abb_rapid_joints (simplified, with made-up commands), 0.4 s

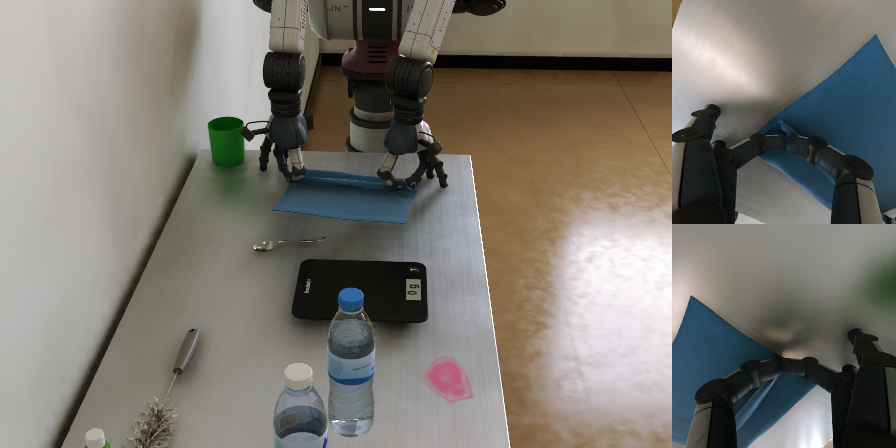R joints 142 -14 1 107 18 -30 143, 508 -169 914, 0 0 -100, -85 -53 0, 0, tips 0 -11 129, 23 78 145, 0 4 131, -23 77 145. L joints 137 -10 19 96 -13 -35 155, 530 72 914, 0 0 -100, 56 -83 0, 0, tips 0 11 128, 23 -78 145, 0 -4 130, -23 -77 145. Torso joints 207. Camera 2088 52 1748, -86 -7 -51, -7 100 -1
T_ROB_R: MoveAbsJ [141.6,-13.9,1.0,106.8,18.4,-29.9,142.6], v10, fine, tool0;
T_ROB_R: g_MoveTo 0.0;
T_ROB_R: Set_thumb [0.0,-11.3,129.0];
T_ROB_R: Set_index [23.0,77.8,144.9];
T_ROB_R: Set_middle [0.0,4.4,131.4];
T_ROB_R: Set_ring [-23.0,77.2,144.7];
T_ROB_L: MoveAbsJ [136.5,-10.1,18.5,96.0,-13.0,-35.2,154.5], v10, fine, tool0;
T_ROB_L: g_MoveTo 0.0;
T_ROB_L: Set_thumb [0.0,11.2,128.2];
T_ROB_L: Set_index [23.0,-77.9,145.2];
T_ROB_L: Set_middle [0.0,-3.9,130.4];
T_ROB_L: Set_ring [-23.0,-77.4,145.3];
Set_torso [207.0];

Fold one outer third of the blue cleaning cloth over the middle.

T_ROB_R: MoveAbsJ [141.7,-13.8,1.0,106.9,18.4,-29.9,142.5], v10, fine, tool0;
T_ROB_R: g_MoveTo 27.0;
T_ROB_R: Set_thumb [0.0,-23.6,129.0];
T_ROB_R: Set_index [23.0,96.7,133.5];
T_ROB_R: Set_middle [0.0,22.4,130.6];
T_ROB_R: Set_ring [-23.0,101.1,130.7];
T_ROB_L: MoveAbsJ [136.6,-10.0,18.5,96.4,-13.1,-34.6,154.5], v10, fine, tool0;
T_ROB_L: g_MoveTo 27.3;
T_ROB_L: Set_thumb [0.0,24.2,130.1];
T_ROB_L: Set_index [23.0,-101.1,130.9];
T_ROB_L: Set_middle [0.0,-22.5,130.3];
T_ROB_L: Set_ring [-23.0,-101.2,129.8];
